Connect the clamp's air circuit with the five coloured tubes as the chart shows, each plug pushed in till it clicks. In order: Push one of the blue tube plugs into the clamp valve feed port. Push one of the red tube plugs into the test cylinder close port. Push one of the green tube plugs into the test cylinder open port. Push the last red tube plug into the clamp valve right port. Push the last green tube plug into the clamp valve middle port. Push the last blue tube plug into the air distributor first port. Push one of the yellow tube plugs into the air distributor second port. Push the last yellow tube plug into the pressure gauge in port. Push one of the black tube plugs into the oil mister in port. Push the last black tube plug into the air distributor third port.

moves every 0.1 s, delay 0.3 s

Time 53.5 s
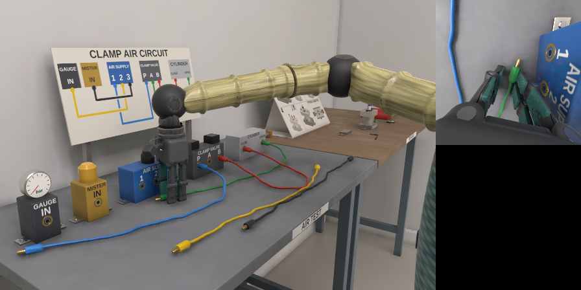C514 R472588479500600500443500582024e584518517

R500500500
R502496499
R505488499501501502500
R509478498502502504500
R513471500504504509500
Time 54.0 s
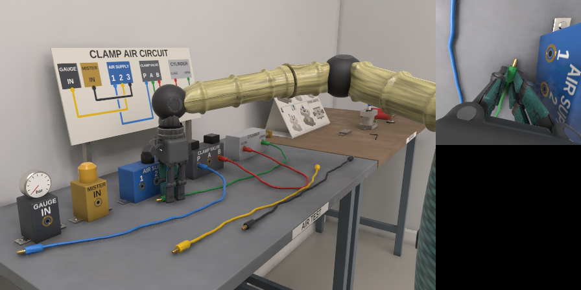C514 R472588479500600500443500582015e584517517

R516469504506508515500
R519469509507511520500e548486514
R520472511508513523500e551492514
R521476515507514523500
R522479518506516522500
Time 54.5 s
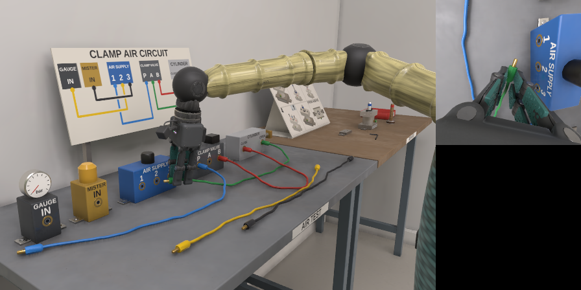C514 R480574481479597510455481587015e601509522

R526480524502519519500
R529483528498522515500
R531489533493524510500e541509506
R530495535490525506500e536511505
R528502535489526504500e529509503
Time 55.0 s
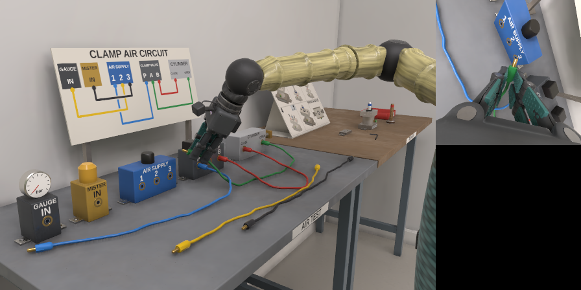C514 R493563492452583529496465594014e627508527

R525509534487525502500e524510502
R521517532486524500500e519514503
R516526530485522498500
R510530524487518498500
R504530516491512499500
